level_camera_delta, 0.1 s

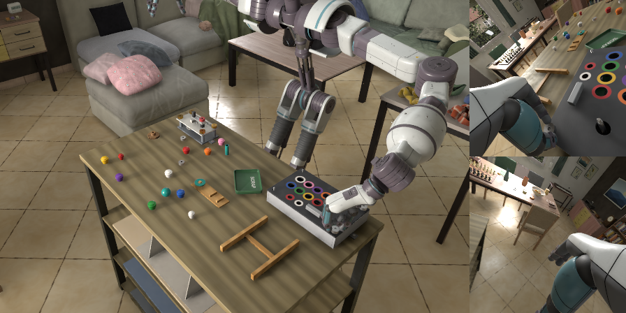R -309 550 1866, 1 100 0, -97 1 -25, 119, tips 21 -14 152, 30 130 154, 6 130 155. L 312 885 836, -1 100 0, 100 1 9, 7, tips 22 -38 153, 23 -78 155, 9 -54 92. Base. Camera 1862, 0 60 80, 100 0 0

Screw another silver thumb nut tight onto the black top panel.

R500500500t500500500i500500500 L500501500500514500493t504464485i507536484m500500496 B500500500
